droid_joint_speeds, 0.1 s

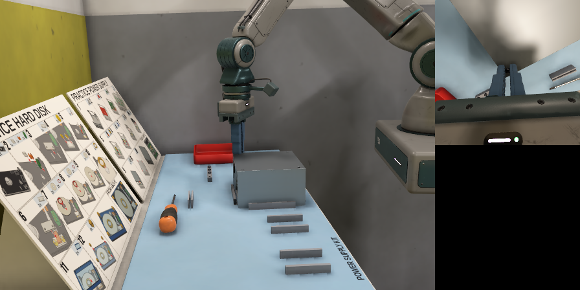R joints 24 43 46 111 -43 45 -118, 527 88 112, 0 1 -100, 27 96 0, 7. Torso joints 548. Base. Camera 422 1097 369, 15 -96 -24, -99 -14 -3

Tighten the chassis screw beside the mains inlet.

[-0.40, -0.22, -0.53, 0.02, 0.44, -0.23, 1.86, 1.00, -0.002, 0.000, 0.000, 0.00]
